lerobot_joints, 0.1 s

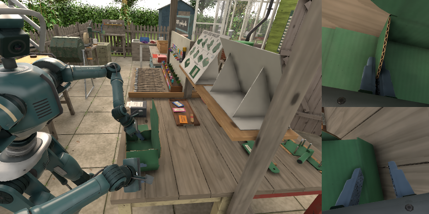R joints 59 63 -78 106 -92 31 -139, 506 -179 73, 45 61 -65, 6 -75 -66, 42. L joints 89 29 -118 108 -138 65 -77, 500 110 23, 56 3 -83, 7 -100 1, 3. Torso joints 423. Base. Camera 498 -664 648, 11 87 -48, 99 -10 5
{"right_j1.pos": 59.3, "right_j2.pos": 62.7, "right_j3.pos": -77.9, "right_j4.pos": 106.2, "right_j5.pos": -92.4, "right_j6.pos": 31.3, "right_j7.pos": -139.1, "right_grip.pos": 39, "left_j1.pos": 88.7, "left_j2.pos": 29.3, "left_j3.pos": -117.9, "left_j4.pos": 108.2, "left_j5.pos": -138.3, "left_j6.pos": 65.2, "left_j7.pos": -77.3, "left_grip.pos": 2, "t1.pos": 423.0, "forward.pos": 0.0, "left.pos": 0.0, "turn_left.pos": 0.0}

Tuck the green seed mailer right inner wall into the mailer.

{"right_j1.pos": 59.1, "right_j2.pos": 59.8, "right_j3.pos": -78.5, "right_j4.pos": 111.1, "right_j5.pos": -112.2, "right_j6.pos": 29.5, "right_j7.pos": -119.0, "right_grip.pos": 48, "left_j1.pos": 87.7, "left_j2.pos": 29.0, "left_j3.pos": -118.5, "left_j4.pos": 107.1, "left_j5.pos": -139.1, "left_j6.pos": 64.1, "left_j7.pos": -77.4, "left_grip.pos": 0, "t1.pos": 422.2, "forward.pos": 0.1, "left.pos": 0.1, "turn_left.pos": 0.0}
